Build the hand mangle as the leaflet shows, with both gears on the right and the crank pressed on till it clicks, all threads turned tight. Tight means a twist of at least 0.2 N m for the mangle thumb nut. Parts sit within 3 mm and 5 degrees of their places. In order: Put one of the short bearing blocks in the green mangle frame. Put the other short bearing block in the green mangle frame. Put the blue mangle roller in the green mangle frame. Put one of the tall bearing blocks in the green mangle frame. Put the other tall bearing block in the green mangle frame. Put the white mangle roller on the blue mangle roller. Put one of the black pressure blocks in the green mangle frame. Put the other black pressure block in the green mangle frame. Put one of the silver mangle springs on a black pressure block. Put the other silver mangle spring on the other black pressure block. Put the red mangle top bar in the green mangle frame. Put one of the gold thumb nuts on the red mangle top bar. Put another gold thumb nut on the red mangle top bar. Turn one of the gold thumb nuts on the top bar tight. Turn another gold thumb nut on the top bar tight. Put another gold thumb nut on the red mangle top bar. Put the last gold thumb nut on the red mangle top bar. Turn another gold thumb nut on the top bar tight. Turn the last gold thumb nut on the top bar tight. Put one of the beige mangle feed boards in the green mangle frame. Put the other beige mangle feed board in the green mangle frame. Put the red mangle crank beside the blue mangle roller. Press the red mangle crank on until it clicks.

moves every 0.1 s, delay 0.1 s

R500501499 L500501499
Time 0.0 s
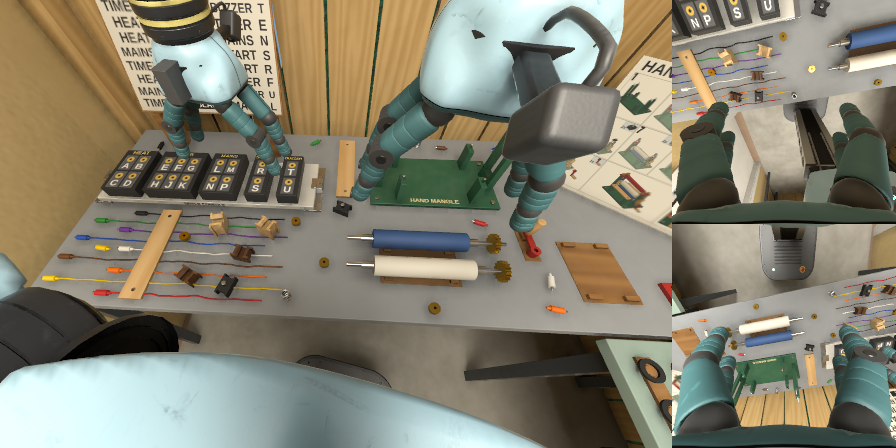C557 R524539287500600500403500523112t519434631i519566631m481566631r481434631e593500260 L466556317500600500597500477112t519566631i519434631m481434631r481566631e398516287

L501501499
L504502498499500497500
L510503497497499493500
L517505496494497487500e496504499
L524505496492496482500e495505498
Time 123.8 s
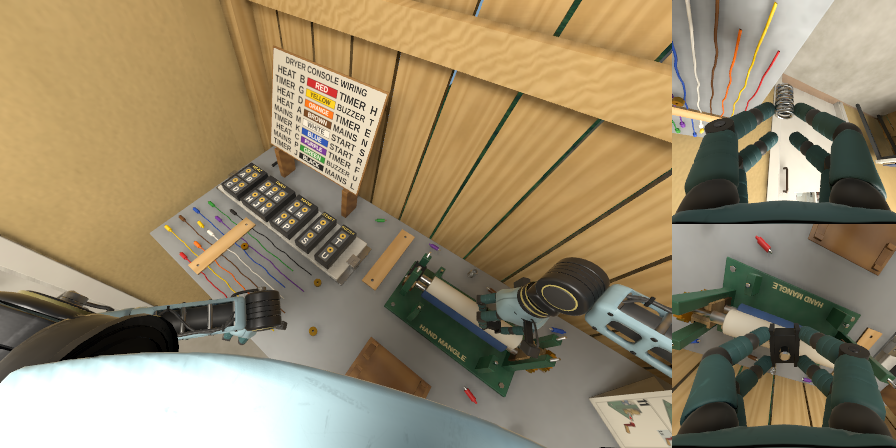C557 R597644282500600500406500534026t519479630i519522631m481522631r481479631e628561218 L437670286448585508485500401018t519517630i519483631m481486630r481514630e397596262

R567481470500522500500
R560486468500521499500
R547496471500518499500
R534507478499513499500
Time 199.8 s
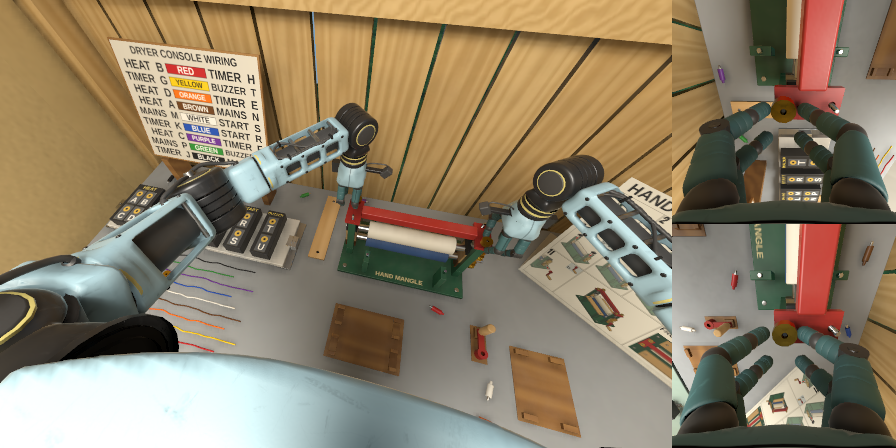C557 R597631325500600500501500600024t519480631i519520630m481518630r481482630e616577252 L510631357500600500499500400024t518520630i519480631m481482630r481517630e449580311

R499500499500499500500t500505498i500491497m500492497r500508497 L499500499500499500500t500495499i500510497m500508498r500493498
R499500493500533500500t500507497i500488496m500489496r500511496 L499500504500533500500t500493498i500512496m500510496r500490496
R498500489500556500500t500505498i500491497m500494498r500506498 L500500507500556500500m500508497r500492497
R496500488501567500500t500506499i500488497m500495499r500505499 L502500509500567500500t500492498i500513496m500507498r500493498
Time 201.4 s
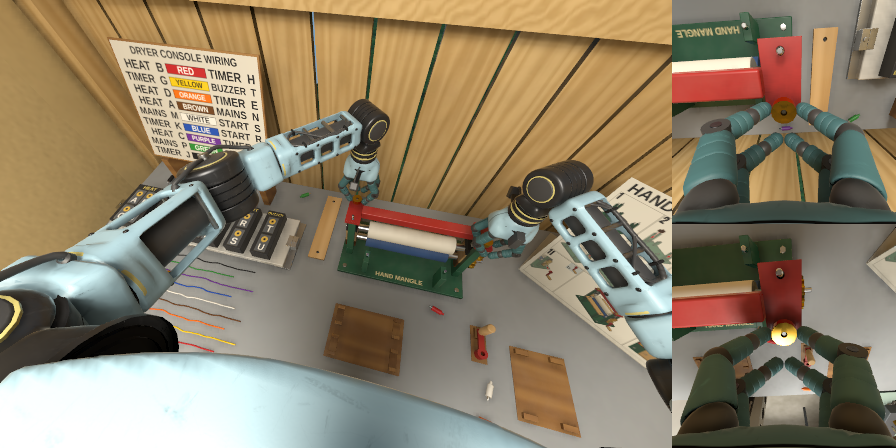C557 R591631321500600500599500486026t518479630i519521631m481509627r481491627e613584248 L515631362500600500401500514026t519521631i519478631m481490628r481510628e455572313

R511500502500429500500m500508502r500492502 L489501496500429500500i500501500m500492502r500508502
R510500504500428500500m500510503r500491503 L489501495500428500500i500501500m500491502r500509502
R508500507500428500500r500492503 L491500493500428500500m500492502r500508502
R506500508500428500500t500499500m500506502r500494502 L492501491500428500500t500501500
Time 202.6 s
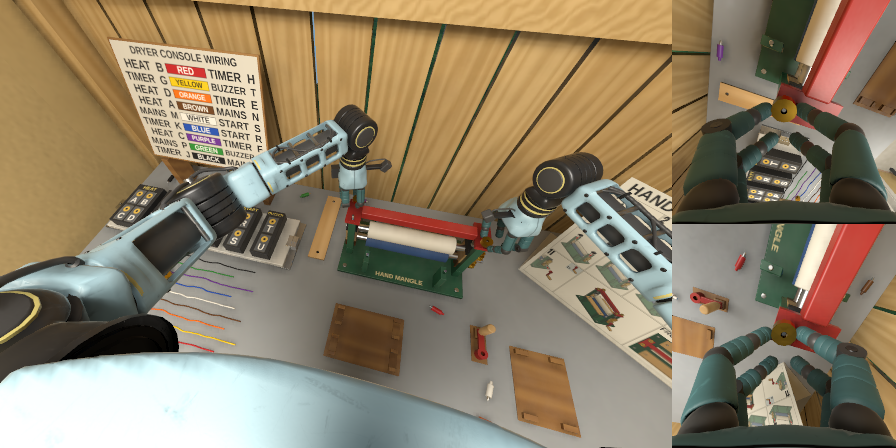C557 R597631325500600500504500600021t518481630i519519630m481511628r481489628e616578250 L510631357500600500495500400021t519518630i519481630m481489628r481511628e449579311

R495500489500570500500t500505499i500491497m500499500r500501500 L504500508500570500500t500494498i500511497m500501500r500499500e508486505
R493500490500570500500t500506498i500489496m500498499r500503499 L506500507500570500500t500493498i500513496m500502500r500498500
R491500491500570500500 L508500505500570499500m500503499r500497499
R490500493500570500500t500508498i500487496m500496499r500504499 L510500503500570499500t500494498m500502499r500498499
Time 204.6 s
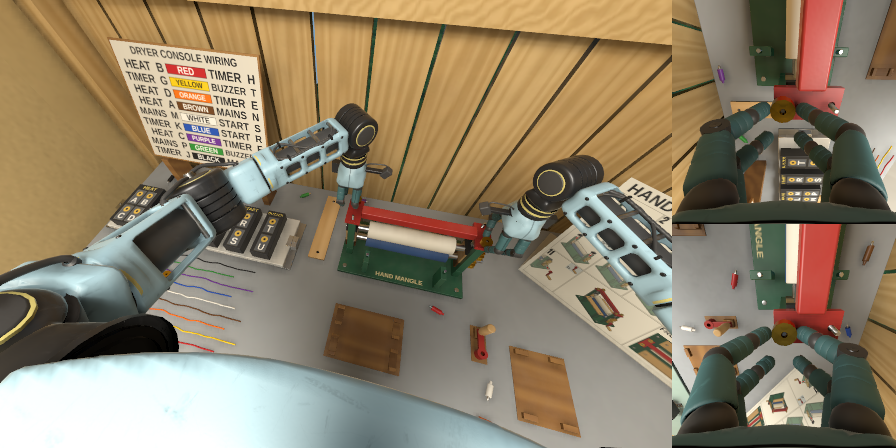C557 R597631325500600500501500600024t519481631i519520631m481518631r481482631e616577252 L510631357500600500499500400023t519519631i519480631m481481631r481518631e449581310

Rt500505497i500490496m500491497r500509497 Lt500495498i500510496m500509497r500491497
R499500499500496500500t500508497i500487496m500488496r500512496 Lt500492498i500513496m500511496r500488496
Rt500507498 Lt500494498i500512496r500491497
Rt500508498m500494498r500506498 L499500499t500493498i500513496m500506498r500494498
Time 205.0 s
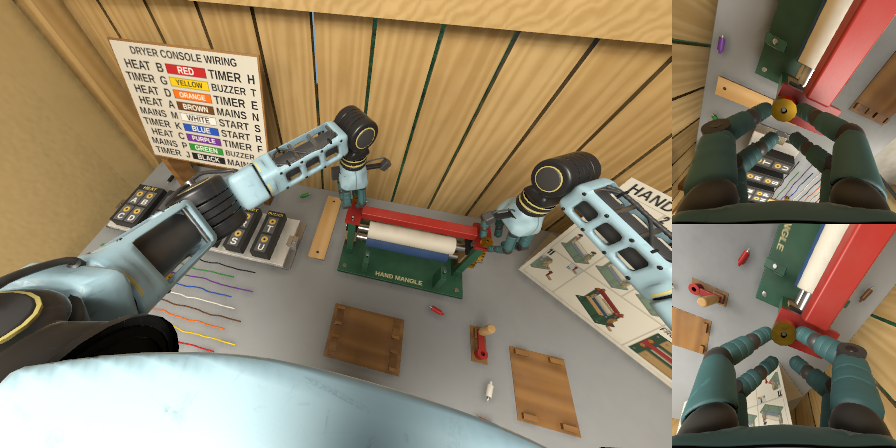C557 R597631326500600500479500598021t519482630i519518630m481510628r481490628e615577252 L510631356500600500520500402021t518519630i519481630m481490628r481510628e449582310

Ri500488496 Lt500492498m500504499
hold
hold
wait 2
R499499495500524500500t500506498i500489496m500500501r500500501 L500500503500523500500t500493498i500512496m500501500r500499500
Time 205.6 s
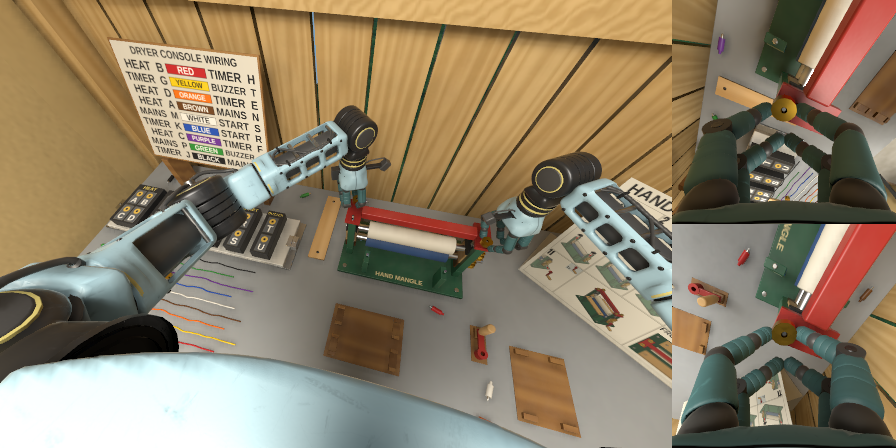C557 R597631326500600500479500598020t519482630i519519631m481507627r481493627e615577252 L509631356500600500520500402021t518518630i519481631m481493627r481507627e449582310

R498500491500548500500 L501500507500546500500m500500501e502488506
R497500488500565500500 L503500509500565499500t500494498i500511496r500499500e504484508
R495500488500570500500t500505499i500490497 L504500509500570499500i500511497r500501500
R493500489500571500500t500504499i500491497m500502500r500498500e500506493 L506500508500571499500i500510497m500499500
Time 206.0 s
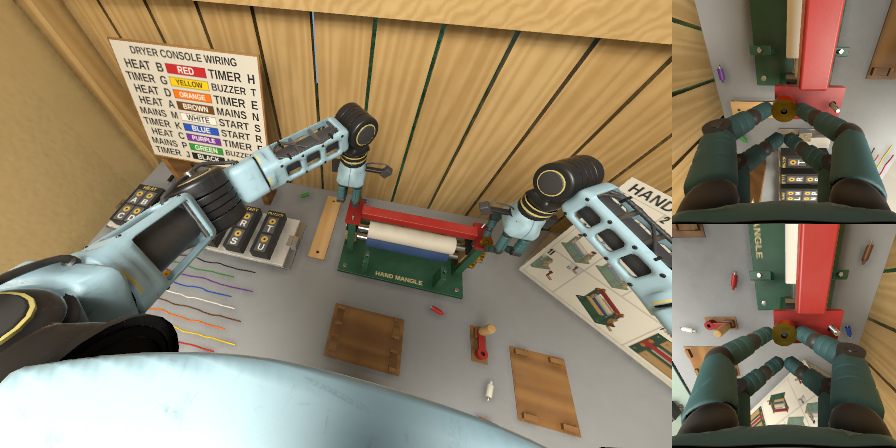C557 R596631323500600500542500591020t518482630i519519631m481507628r481492628e616579249 L510631359500600500458500409021t518518630i519481631m481493628r481508628e450577312

R492500490500571500500i500492498m500503501r500497501 L508500506501571500500t500495499i500509497
R490500492500571500500t500503499i500494498m500504501r500496501 L510500504501571500500m500498500r500501501
R489500495500571500500 L511500502501571500500i500510497m500499500
R488500497500571500500i500493498 L511500500500571500500t500494498
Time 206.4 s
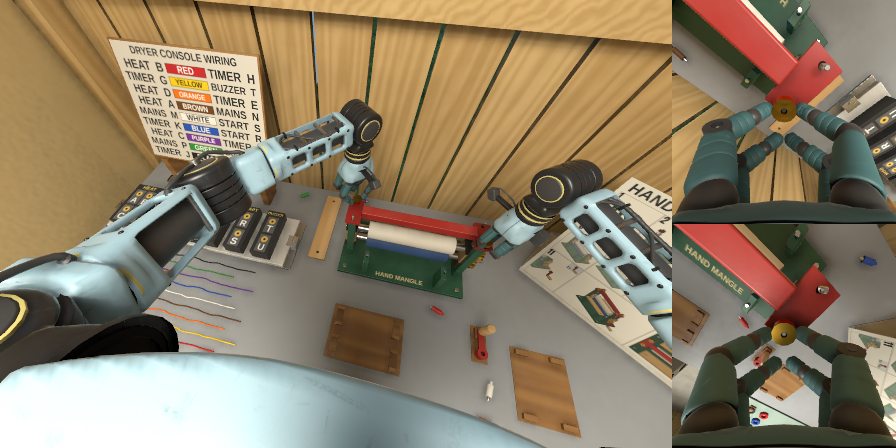C557 R593631321500600500596500528021t518481631i519519631m481511629r481489629e615582247 L513631362500600500404500471021t518519631i519481631m481491628r481509628e454574313

R488500499500567500500i500494498m500499500r500501500 L511500498500568500500t500496499i500508498
R492500499500548500500t500501500i500498500m500499500r500501500 L507500497500549500500t500499500i500503500
R496500499500523500500t500499500i500501500m500501500r500499500 L503500497500524500500t500501500i500499500m500499500r500501500
R502500498500486500500t500497500i500504500m500503500r500497500 L497500498500486500500t500503500i500497500m500497500r500503500
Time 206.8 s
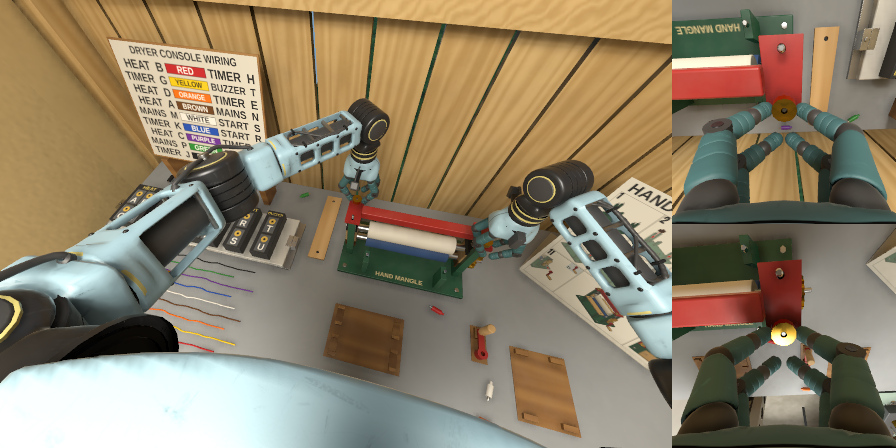C557 R590631321500600500594500467023t518480631i519519631m481510629r481489629e612586248 L516631362500600500406500533023t518520631i519480631m481491628r481509629e456572313

R506500498501456500500t500497500m500504500r500496500e508488499 L492501499500456500500t500503500i500497500m500496501e494502500
R510500499501437500500 L489501499500437500500m500497501r500503500e490504500
R511500501500430500500t501500500i500501500m500506501r500494501 L488501497500430500500t501500500i500499500m500493501r500506501e488506499
R510501503500429500500m500507501r500494501 L489501495500429500500t500499500m500492502r500508502
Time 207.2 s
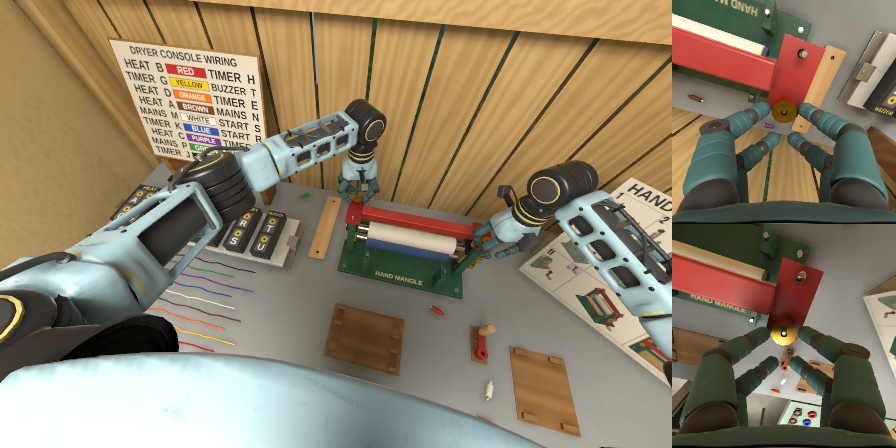C557 R593631321500600500596500527028t518478631i519523631m481515629r481485629e615582248 L513631362500600500404500472028t518522631i519478631m481487629r481513629e453573313

R509501505500428500500m500507502r500494502 L490501493500428499500t500499500m500492502r500508502
R507501507500428500500t500499500r500495501 L491501491500428500500t500501500m500494501
R506500509500428500500t500504500i500496500m500499501r500501501 L493501490500428500500t500496500i500505500m500500501r500500501
R503500510500429500500 L496501489500428500500t500497499i500506498m500505499r500496499
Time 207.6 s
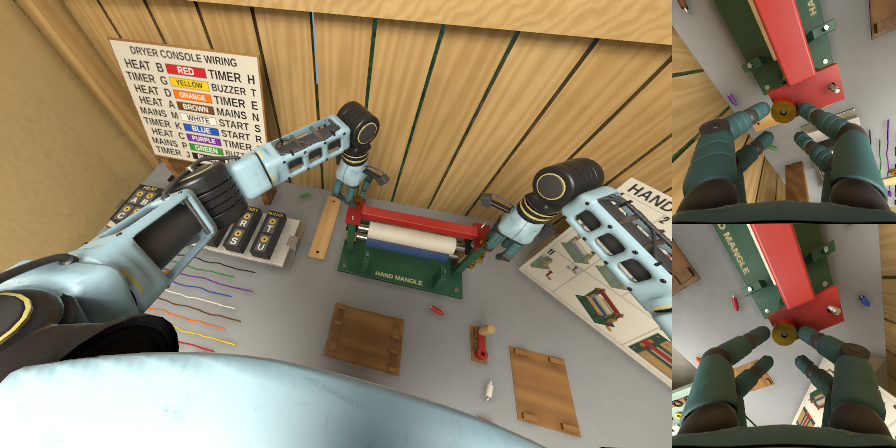C557 R596631323500600500542500591027t519479631i519522631m481521631r481479631e616579250 L510631359500600500458500409027t519521631i519478631m481480631r481520631e450578312

R502500510500433500500i500496500 L497501489500433500500t500496500i500504499m500503500r500498500e495511495
R500500507501453500500i500496499m500496499r500503499 L498500492500453500500t500499499i500504498m500502499r500497499
R499500502501481500500t499505498i500491497m500492497r500507497 L499500496500481500500t500496499i500509498m500506498r500494498
R499500496500517500500t499508497i500487496m500488496r500511496 L500500502500517500500t500493497i500513495m500510496r500489496
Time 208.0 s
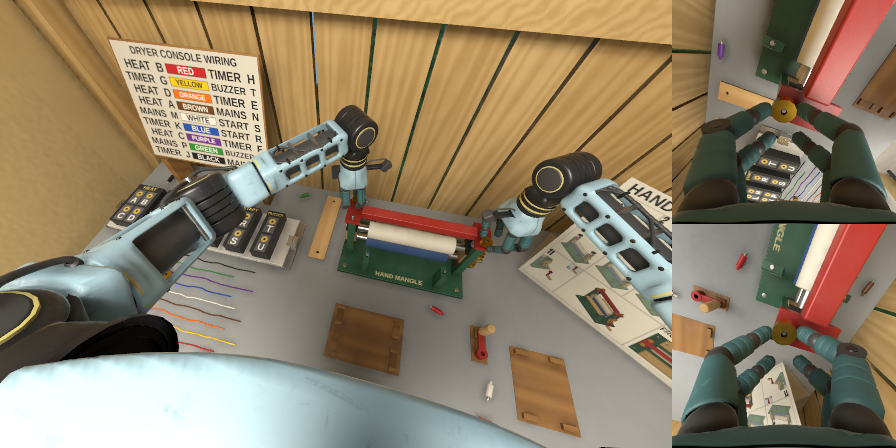C557 R597631326500600500483500598022t519481631i519519631m481516630r481484630e616577252 L510631356500600500518500402022t519519630i519481631m481484630r481516630e449581310

R499500491500546500500 L500500506500546500500i500512496
R497500489500563500500t500509498i500487496m500493498r500508498e502504492 L501500508500563500500t500492498i500513496m500507498r500493498
R496500488500569500500r500504499 L503500509500569500500
R494500489500570500500t501508498i500488496m500499500r500502500 L505500508500570500500
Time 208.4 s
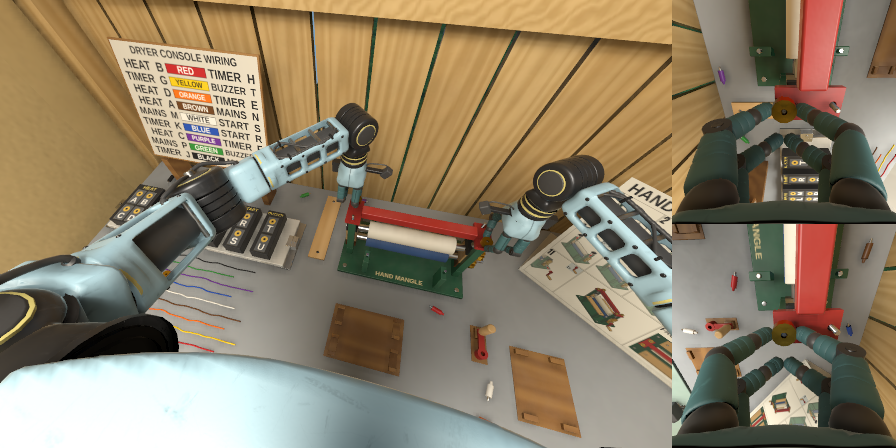C557 R596631323500600500544500590020t518482631i519519631m481507627r481493627e616578249 L510631359500600500457500410020t519518630i519482631m481493627r481507627e450577312

R492500491500570500500t501506498i500490497m500501501r500498501 L507500507500570500500m500501500
R490500493500570500500t500504499i500493498m500504502r500496502 L509500505500571500500
R489500495500570500500t500503499i500495499m500505502r500495502 L510500503500571500500t500494498i500511496m500499500r500501500
R488500497500571500500t500502499i500496499m500506502r500494502 L510500500500571499500t500495498i500509497m500497501r500502501e510489503
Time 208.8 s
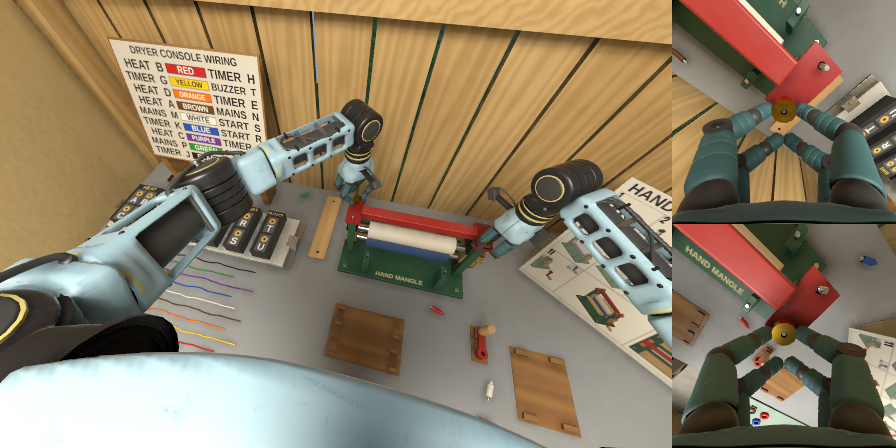C557 R593631321500600500596500528021t519482631i519519631m481510629r481490629e615582248 L513631362500600500404500472020t519518631i519482631m481493627r481507627e454574313

R489501499500567500500t500502499i500497499m500503501r500497501 L510500498500566499500t500496499i500506498m500498501e508490502
R492500499500548500500t500501500i500499500m500499500r500501500 L507500498501548500500t500499499i500502499m500500501r500500501
R496500499500523500500t500499500i500501500m500498499r500502499 L503500498501523500500t500501500i500499500m500501500r500500499
R502500498500486500500t500497500i500503500m500500499r500500499 L497500499500486500500t500503500i500497500m500498499r500502499
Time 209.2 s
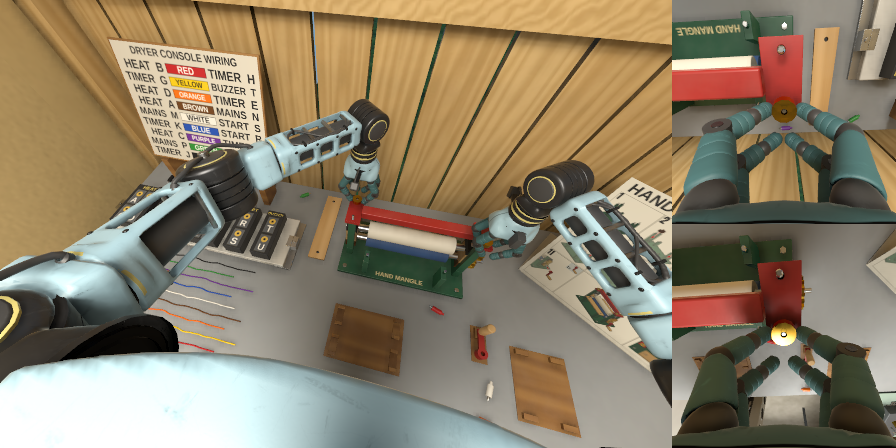C557 R590631321500600500594500467023t519480631i519520631m481511629r481488629e612585248 L516631362500600500406500533023t519519630i519481631m481491628r481508628e456571314

R507501498500456499500t500496500i500504500m500503500r500497500 L492500500500456500500t500503500i500497500
R510501499500437499500m500503500r500497500 L489501499500436500500m500497500r500503500
R510501501500430500500t500499500i500501500m500507501r500494501e509485500 L488501497500430500500i500499500m500495501r500505501
R510500503500429500500i500499500m500507501r500493501 L488501495500428500500t500499500m500492502r500508502
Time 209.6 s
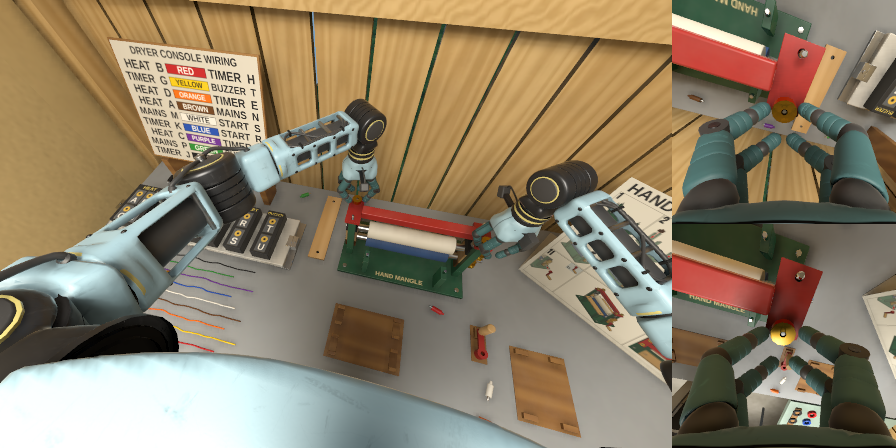C557 R593631321500600500596500527030t519477631i519523631m481514629r481485629e614582248 L513631361500600500404500472028t519522630i519478631m481488628r481511627e454574313

R509500505500428500500m500507502r500493502 L489500493500428500500t500500501m500491502r500509503
R507500507500428500500i500499500 L491501491500428500500m500493502r500508502e489510497
R506500509500428500500t500505500i500495500m500499501r500501501 L493501490500429500500t500496500i500504500m500499502r500501502e490510497
R504500510500429500500t500504499i500495499m500496499r500504499 L496501489500429499500t500497499i500504499m500501500r500499500
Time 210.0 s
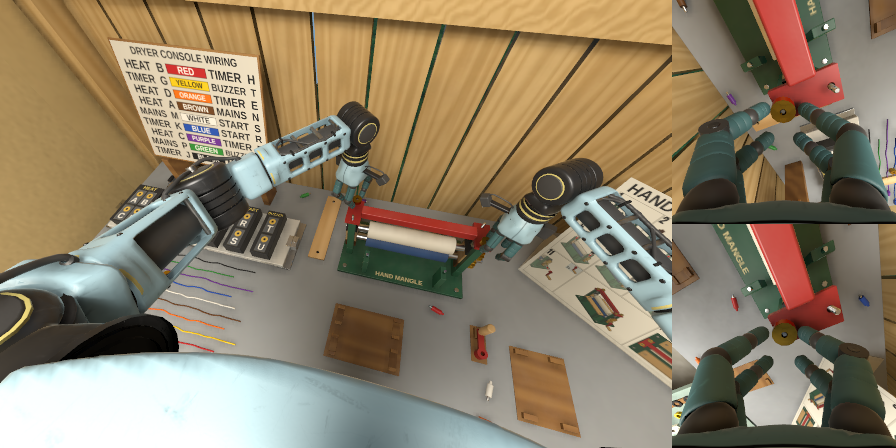C557 R596631323500600500542500591027t519478631i519522631m481520631r481479631e616578250 L510631359500600500458500409027t519522631i519478631m481480630r481520630e450577312

R502500510500433500500t500504500i500496500m500497500r500503500 L497500489500433499500t500494498i500509497m500508498r500492498
R500500506500453500500t500502499i500496499m500497499r500503499 L498500492500453500500t500493497i500513496m500512496r500488496
R499500502500481500500t500505498i500491497m500493498r500507498 L499500496500481500500
R498500496500517500500t500508497i500487495m500489496r500511496 L500500501500517500500t500493498r500492498
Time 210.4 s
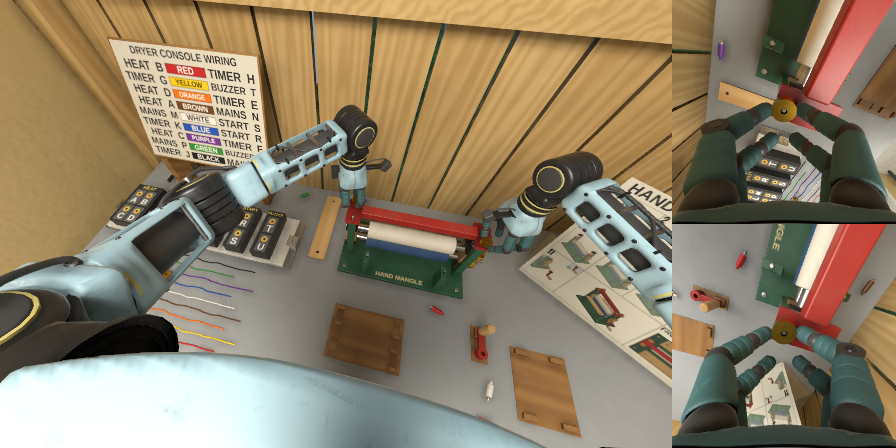C557 R597631326500600500483500599022t519481631i519520631m481516630r481484630e616577252 L510631356500600500517500402021t519519630i519482630m481490627r481510627e448581310

R498500491500545500500 L500500506500545500500t500492498i500512496m500504499
R496500488500563500500t500508498i500486496m500492498r500507498e502504491 L501500508500563500500r500498500
R494500488501569500500m500496499 L503500509500569500500t500493498
R492500489501571500500 L505500508500570500500
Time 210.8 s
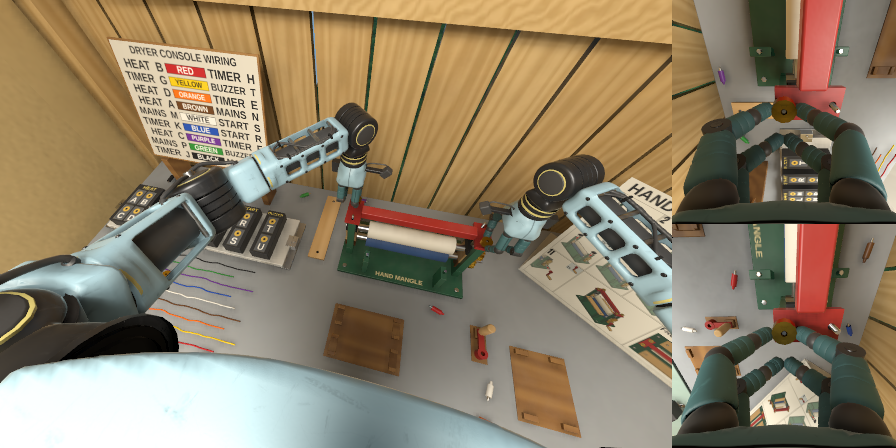C557 R596631323500600500543500590020t518482630i519519631m481507627r481493627e616578249 L510631359500600500457500410020t519518630i519481630m481493627r481507627e450577312

R491500491500571500500t500507498i500488496m500501500r500501500 L507500507500570500500
R489500493500571500500t500505499i500491497m500503501r500497501 L508500505500571500500
R488500496500571500500t500503499i500493498m500505502r500495502 L509500503500571500500e511488503
R488500498500571500500t501503499i500495498m500505502r500494502 L510500500501571499500e510489504
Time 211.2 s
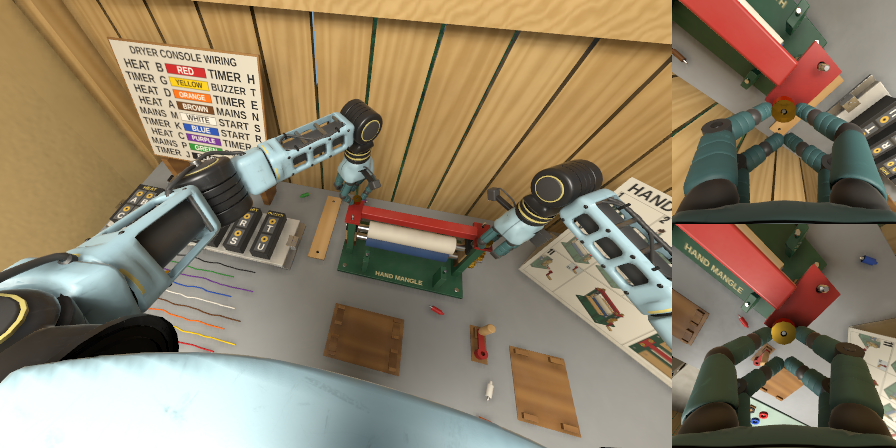C557 R593631321500600500596500529021t518481631i519518631m481509628r481491628e615582248 L513631362500600500404500472020t519518630i519481630m481493627r481507627e454574313

R488500500501568500500t501502499i500497499r500496501 L510500498500567499500t500495499i500509497m500501500r500499500
R491500500501550500500t500501500i500499500m500499500r500501500 L507500498500548500500t500498500i500503499r500499500
R496501500501524500500t499500500i500501500m500498499r500503499 L503500498500522500500t500501500i500499500m500499500r500501500
R502501498500487500500t499497500i500503500m500500499r500501499 L497501499500486500500t500503500i500497500m500497500r500503500
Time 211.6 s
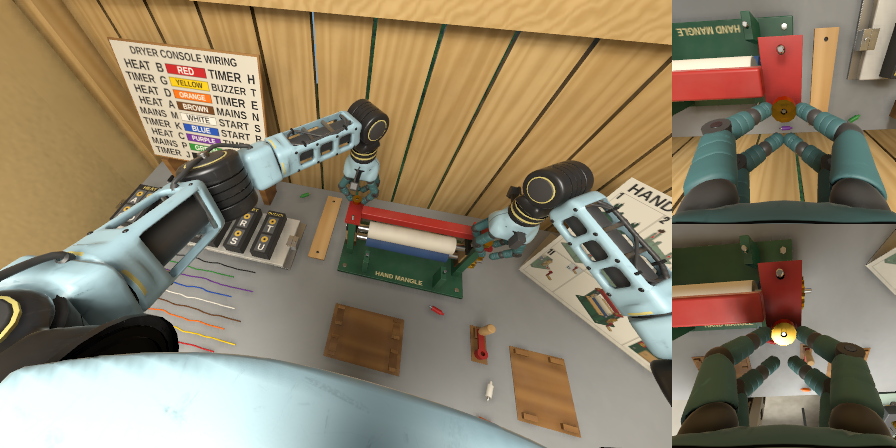C557 R590631321500600500594500467023t518480631i519519631m481511629r481489629e612585248 L516631362500600500406500533022t519519631i519480631m481492627r481507627e456571314

R507500498500456500500t500496500i500504500m500502499r500498499 L492501499500456500500
R510500499500437500500e510485500 L489501499500437500500i500498500r500503500
R511500501500430500500t501500500i500501500m500506501r500494501 L488500498500430500500i500499500m500493502r500508502
R510501503500429500500m500507502r500493502 L489501495500428500500m500491502r500510502
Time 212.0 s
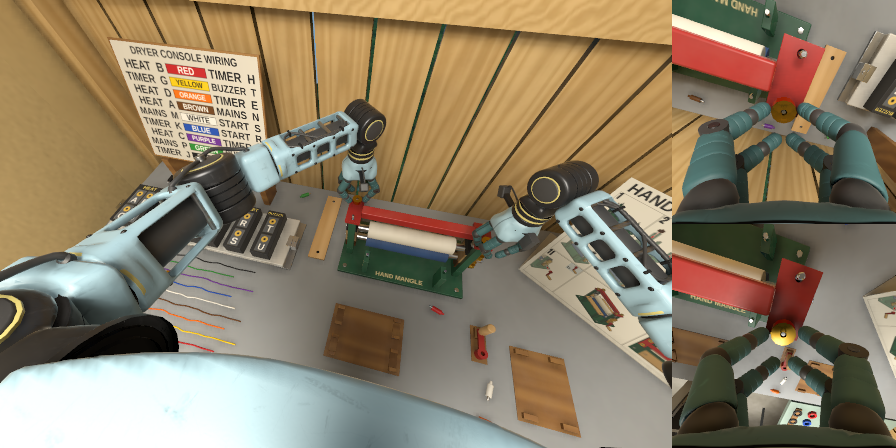C557 R593631321500600500596500527030t518477631i519523631m481513628r481487628e615582248 L513631362500600500404500472027t519521631i519478631m481489628r481511628e453574313

R509500505500428500500m500508502r500492502 L490500493500428500500m500490503r500509503e488509498
R507500507500428500500m500506502r500494502 L491501491500428500500t500501500r500507502e488509497
R506500508500428500500t500504500i500495499m500500501r500500501 L493500490500429500500t500496501i500504501m500499502r500500502
R503500510500429500500t500503499i500494498m500496499r500504499 L495501488500429500500
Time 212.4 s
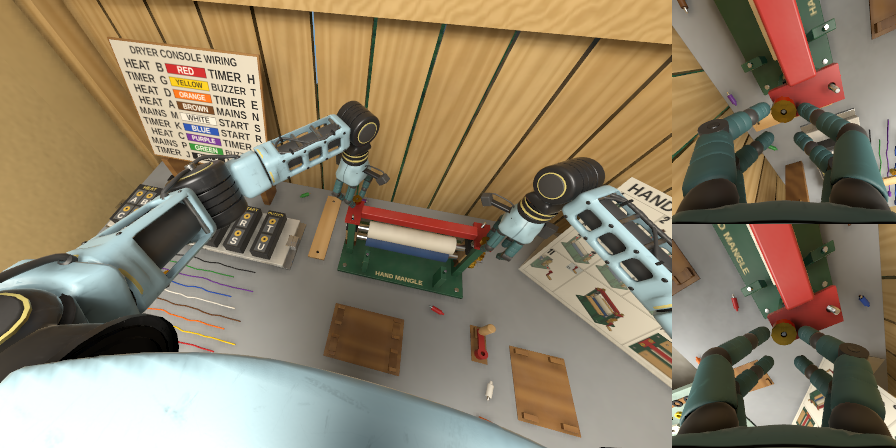C557 R596631323500600500542500591027t519479631i519522631m481520631r481480631e616578250 L510631359500600500458500409027t519521631i519478631m481480630r481520631e449577312

R501500510500433500500t500504500i500496500m500497501r500503501 L497501489500432500500t500498500i500501500m500500501r500500501
R500500507501452500500t500502499i500496499m500497499r500503499 L498501491500452500500t500499499i500504499m500504499r500496499
Rt500505498i500491497m500494498r500506498 L499501495500475500500t500496498i500509497m500508497r500492497
Rt500508497i500487495m500490496r500510496 Lt500493497i500512496m500511496r500489496
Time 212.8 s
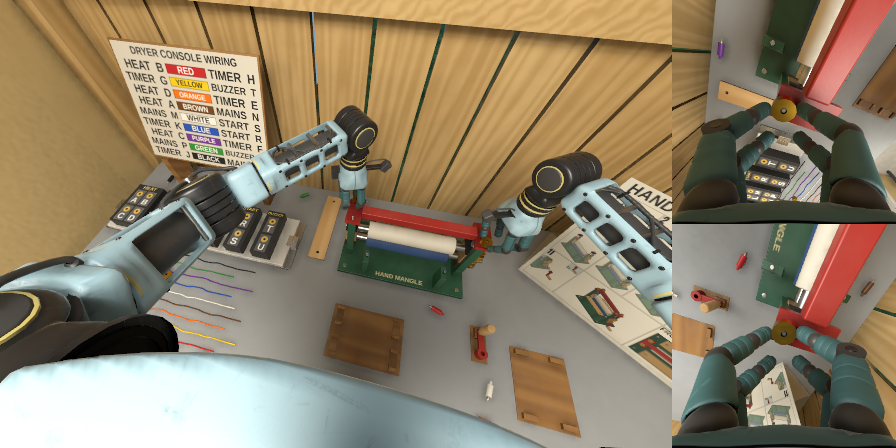C557 R597631326500600500481500598022t519481630i519519631m481516630r481484630e616577252 L510631356500600500519500402023t519519631i519480631m481484630r481516630e448581310

Rt500504498i500491497m500495498r500505498 Lr500491496
Rt500501500i500496499m500502501r500498501 Lt500491497i500513495m500508497r500492497
R499500498500503500500 L499500500500504500500
R499501495500523500500t500503500i500494499m500502501r500497501 L500500503500524500500t500492498
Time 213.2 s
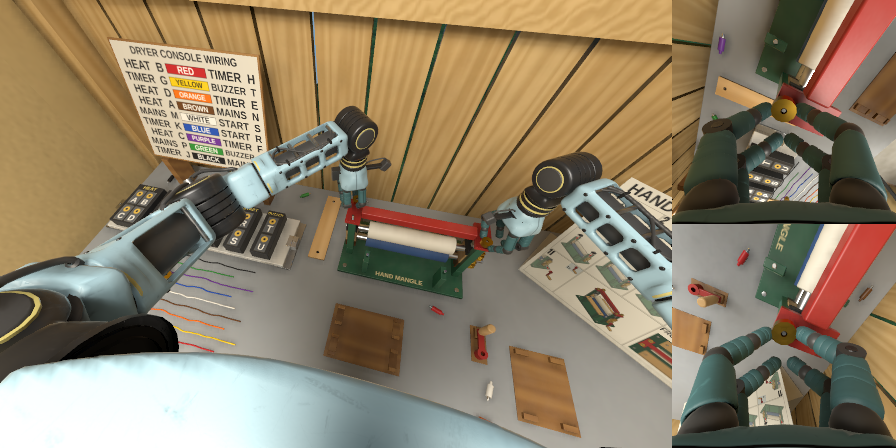C557 R597631326500600500481500598022t519481630i519519631m481513629r481487629e616577252 L510631356500600500520500402020t519518630i519482631m481493627r481507627e448581310

R498501491500546499500t500502500i500495499m500502501r500498501 L500500507500546500500i500513496m500502500r500498500
R497501489500563499500t500503499i500494498m500499500r500501500 L502499509500563500500
R495501488500569500500t500504498i500492497m500498499r500502499e501505492 L504500509500569500500t500493498i500512496m500501500r500499500
R493501489500570500500t500505499i500491497m500496499r500504499 L506500508500571500500t500494498i500510497m500499500r500501500
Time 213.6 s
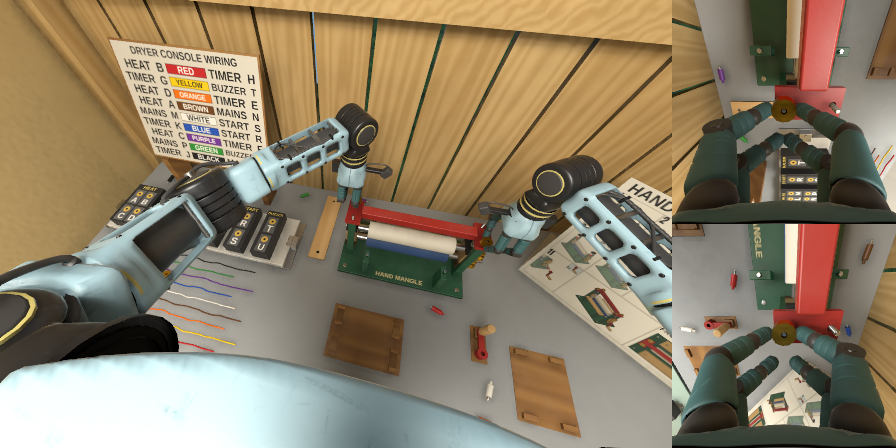C557 R596631323501600500542500591021t518481630i519519631m481513629r481487629e616579249 L510631359500600500458500409021t519518631i519481631m481493628r481507627e450578312

R492501490500571500500t500506498i500490496m500496498r500504498 L507500507500571500500t500495499i500508498m500497501r500503501
R490501492500571500500i500488496m500496498r500505498 L509499505500571499500t500496499i500506498m500496501r500504501e511486505
R489501494500571500500t500506498m500496498 L510500503500571499500
R488500497500571500500 L511500500500571499500t500496499i500506498m500497501r500503501
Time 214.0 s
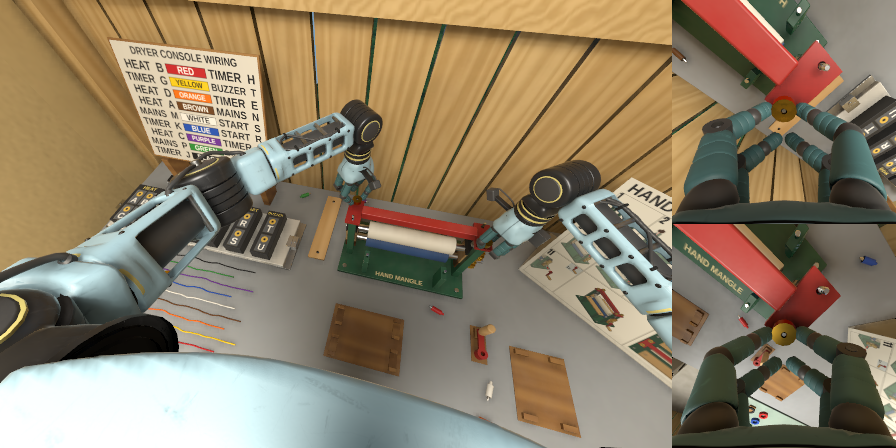C557 R593631321500600500596500528020t518482630i519519630m481509627r481491627e615582248 L513631362500600500404500472022t519519631i519481631m481490628r481510628e454573313

R489500499500567500500t500505499i500491498m500499500r500501500 L510500498500568500500t500497500i500505499m500499501r500501501
R492500500501549500500t500502499i500497499m500501500r500499500 L507500497500549500500t500499500i500502500m500501500r500499500
R496501499501523500500t500499500i500501500m500503501r500498501 L503500498500523500500t500501500i500499500m500500499r500500499
R502501498500486500500t500497500i500503500m500505501r500496501 L497500498500486500500t500503500i500497500m500498500r500502500
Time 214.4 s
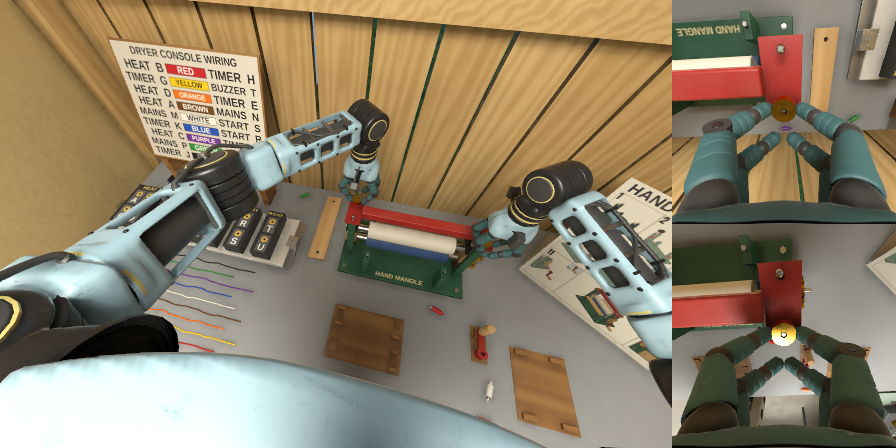C557 R590631321500600500594500467022t518481630i519519631m481509627r481491627e612586248 L516631362500600499406500533023t518520631i519480631m481489629r481510629e457571313

R506501498500456500500 L492500499500456500500t500503500i500497500m500497500r500503500
R510501499500437500500r500497500e510485500 L489501499500437500500
R511500501500430500500m500505501r500495501 L488501498500430500500i500499500m500494501r500506501e488507499
R510500503500428500500m500507502r500493502 L489501496500428500500m500493502r500507502e488507499
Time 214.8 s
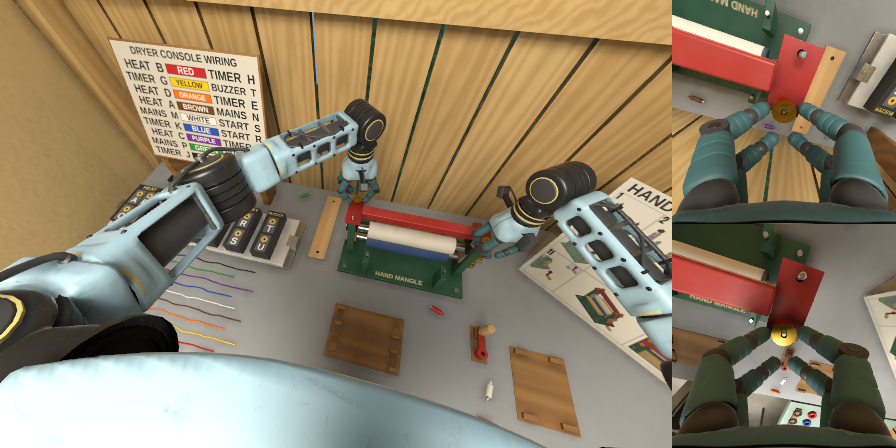C557 R593631321500600500596500528027t518479630i519522631m481513628r481487628e615582248 L513631361500600500404500473029t518522631i519478631m481486629r481514629e454574313

R509500505500428500500m500507502r500492502 L490500493500428500500m500493502r500507502
R507500507500428500500m500506502r500493502 L491500491500428500500r500506502
R506500508500429500500t500504501i500496501m500500502r500499502 L493501490500429500500t500495500i500505500m500501501r500499501
R503500510500429500500i500496500 L495501489500429500500t500496499i500506498m500504499r500496499
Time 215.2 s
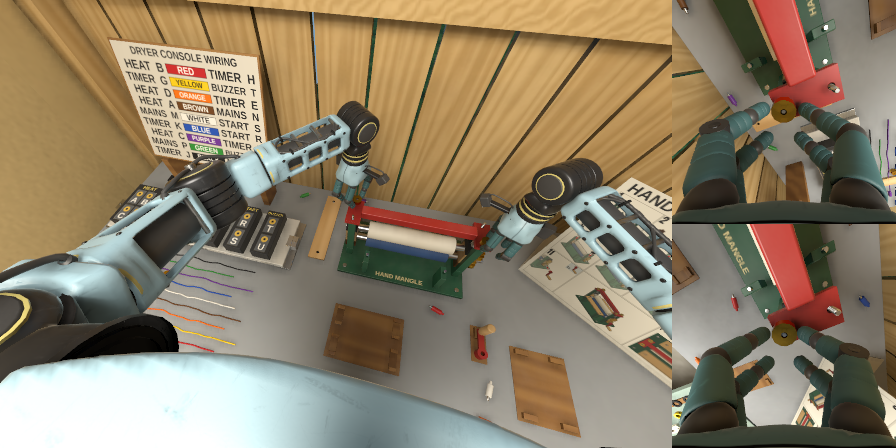C557 R596631323500600500542500591026t518479631i519521631m481520630r481480630e616578250 L510631359500600500458500409027t518522631i519478631m481480631r481520631e450577312

R502500510500433500500t500499500i500499500m500501500r500499500 L497501489500432500500t500496500i500504500m500503500r500497500
R500500507500453500500t500501499i500495498m500496498r500504498 L498501491500453500500t500498499i500504499m500503499r500497499
R499500502500481500500t500505498i500491497m500492497r500509497 L499501496500481500500t500494498i500509497m500507498r500493498e500501500
R499501496500517500500t500507497i500488495m500489496r500511496 L500501502500518500500t500492497i500513495m500511496r500489496e501493504
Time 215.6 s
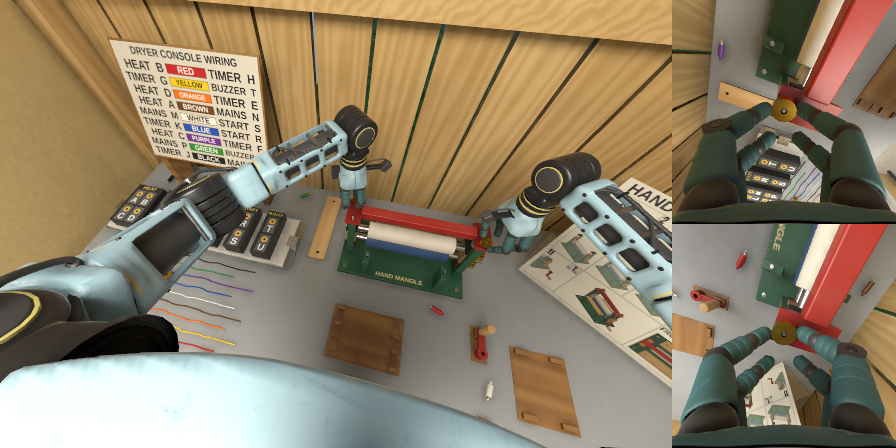C557 R597631326500600500483500598022t518481631i519519631m481516630r481484630e615577252 L510631356500600500517500401022t518519631i519481631m481484630r481516630e448581310

R498500491500545500500 L500500506500545500500i500513495
R497500488500563500500t500508498i500487496m500493498r500507498 L501500508500563500500t500491497i500514495m500507497r500493497
R495500488501569500500e502505490 L503500509500569500500i500513496m500503499r500497499
R493500489501570499500 L505500508500570500500t500492498m500501500
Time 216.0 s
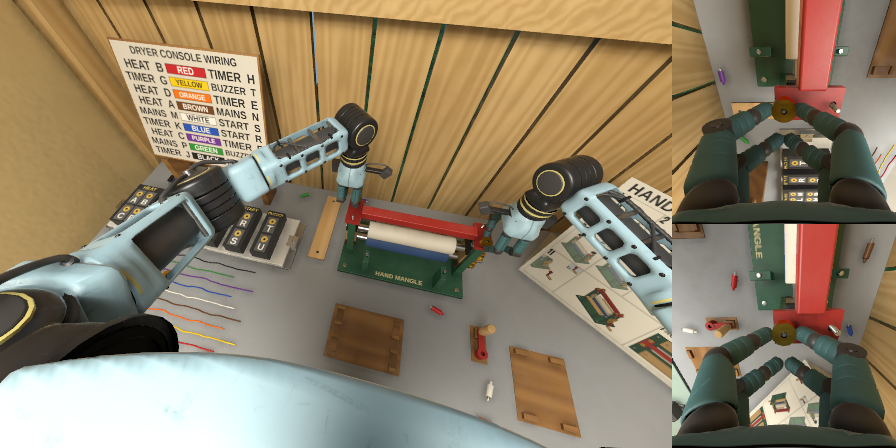C557 R596631323500600500543500590021t518482630i519519631m481507627r481493627e616579249 L510631359500600500456500410020t518518630i519482631m481493627r481507627e450577312

R491500491500570500500 L507500507500570500500t500493498i500512496r500499500
R490500493500570500500t500506498m500499500r500501500 L509500505500570500500m500500501r500500501
R489500495500570500500i500489497m500501501r500499501 L510500503500570500500t500495499i500510497m500498501r500502501
R488500497500570500500t500504499i500491497m500503501r500497501 L510500500500570499500t500495499i500508498m500497501r500503501
